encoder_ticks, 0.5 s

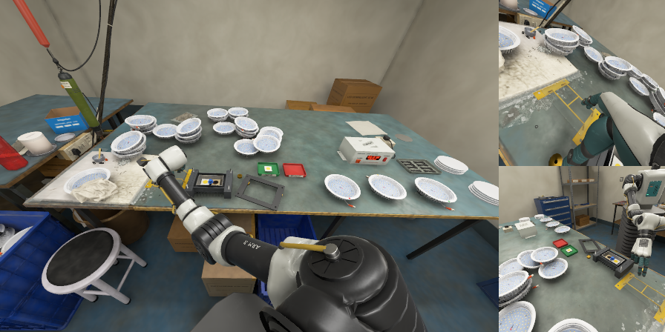R joints 49 -4 61 -14 -68 31, 701 -219 84, 9 13 -99, 90 -43 3, 96, tips 15 -12 123, 24 105 124, 6 106 125, -10 40 67, -21 39 60. Torso joints 296. Base. Head -45 38. Camera 91 -63 643, 51 -56 -66, -70 -71 5
2602,2007,2745,1891,1279,2399,96,15,-12,123,24,105,124,6,106,125,-10,40,67,-21,39,60,296,0,0,2048,1537,2479

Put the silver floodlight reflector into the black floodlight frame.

2534,2066,2907,1852,1107,2450,68,15,6,124,24,88,125,6,89,125,-10,40,66,-21,38,59,296,0,0,2048,1537,2479
